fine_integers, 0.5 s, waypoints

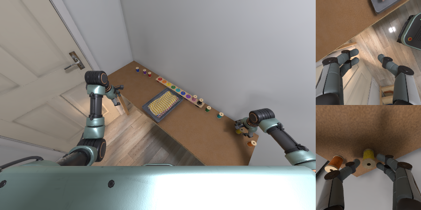R 380 -571 43, 6 -25 -97, 97 23 0, 38, tips 0 -28 146, 12 27 147, -12 27 147. L 544 262 173, 22 -6 -97, -95 -25 -20, 44, tips 0 31 146, 12 -30 146, -12 -30 147. Base. Head 0 56. Camera 124 -1 732, 56 0 -83, 0 -100 0
37994,-57088,4266,18133,23000,-2444,3814,0,-2835,14590,1151,2717,14697,-1151,2661,14670,54408,26221,17291,-23989,18647,-3264,4407,0,3101,14559,1151,-3024,14635,-1151,-3010,14685,0,0,0,-13,9786

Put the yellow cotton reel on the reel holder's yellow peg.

37994,-57088,3866,18125,22992,-2430,2689,0,-2234,14590,1151,2117,14697,-1151,2162,14670,54418,26316,17252,-23989,18647,-3269,4411,0,3152,14558,1151,-3046,14634,-1151,-3031,14684,13,2,7,-97,9784
